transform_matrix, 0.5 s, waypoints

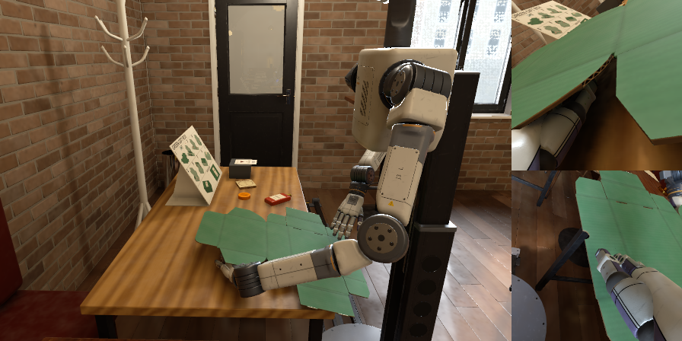R 82 -129 783, 1 2 -100, 54 84 3, 30, tips 56 104 74, 27 144 97, 5 153 102, -17 145 97, -39 119 90. L 487 158 759, 12 -33 -93, -31 88 -36, 29, tips 55 -104 75, 27 -143 97, 5 -153 102, -17 -145 97, -39 -121 88. Base. Camera 417 995 1413, 2 -94 -33, -100 -2 0
right matrix: -0.838 0.545 0.014 0.082 0.545 0.838 0.024 -0.129 0.002 0.028 -1.000 0.783; gripper: 0.030; thumb: 0.056 0.104 0.074; index: 0.027 0.144 0.097; middle: 0.005 0.153 0.102; ring: -0.017 0.145 0.097; little: -0.039 0.119 0.090
left matrix: -0.944 -0.307 0.120 0.487 -0.330 0.883 -0.335 0.158 -0.003 -0.355 -0.935 0.759; gripper: 0.029; thumb: 0.055 -0.104 0.075; index: 0.027 -0.143 0.097; middle: 0.005 -0.153 0.102; ring: -0.017 -0.145 0.097; little: -0.039 -0.121 0.088
base: 0.000 0.000 0.000

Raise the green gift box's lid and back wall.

right matrix: -0.638 0.761 0.115 0.138 0.770 0.631 0.093 -0.074 -0.001 0.148 -0.989 0.798; gripper: 0.029; index: 0.027 0.143 0.097; ring: -0.018 0.145 0.098; little: -0.040 0.123 0.085
left matrix: -0.944 -0.307 0.120 0.487 -0.330 0.883 -0.334 0.158 -0.003 -0.355 -0.935 0.759; gripper: 0.030; thumb: 0.056 -0.104 0.075; index: 0.027 -0.144 0.096; little: -0.040 -0.123 0.085
